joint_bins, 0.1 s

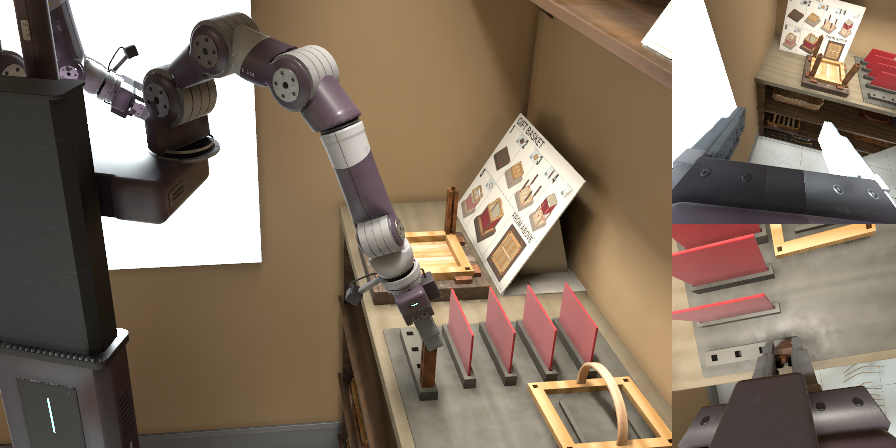R joints 112 49 38 66 68 18 -106, -68 -679 967, 14 -40 -91, -94 -34 0, 21. L joints -14 -12 63 118 124 51 10, 334 -29 1170, 37 -75 -54, -90 -44 -1, 94. Torso joints 898. Base. Camera -1215 -792 1762, 87 21 -45, 24 -97 0

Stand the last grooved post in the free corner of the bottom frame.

128 123 125 134 124 129 132 0 128 128 128 128 128 128 128 255 128 128 128 128
